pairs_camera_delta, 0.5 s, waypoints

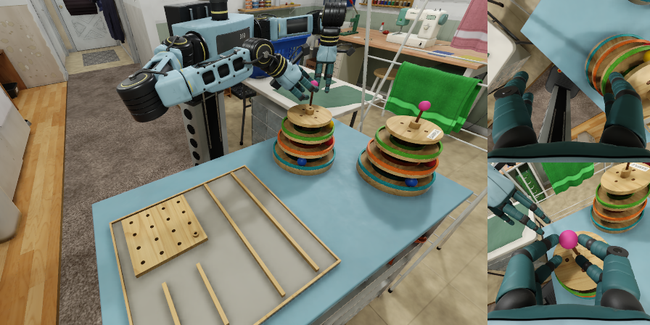R 203 -233 730, 76 23 61, 21 79 -57, 24, tips 19 -20 131, 19 20 131, -19 18 131, -19 -19 131. L 298 -307 886, 3 77 63, -23 62 -75, 112, tips 19 66 131, 19 -66 131, -19 -66 131, -19 66 131. Base. Camera 555, -3 -77 -63

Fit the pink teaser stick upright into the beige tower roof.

R: position x=+0 y=+12 z=+7 rotation rx=-0.1 ry=+0.1 rz=+0.0 grip=-3 thumb thumb_x=+0 thumb_y=+1 thumb_z=-1 index index_x=+0 index_y=-2 index_z=-1 middle middle_x=+0 middle_y=-1 middle_z=+0 ring ring_x=+0 ring_y=+1 ring_z=+0 | L: position x=-1 y=+0 z=+0 rotation rx=+0.1 ry=+0.2 rz=+0.2 | base forward=+0 left=+0 turn_left=+0.0
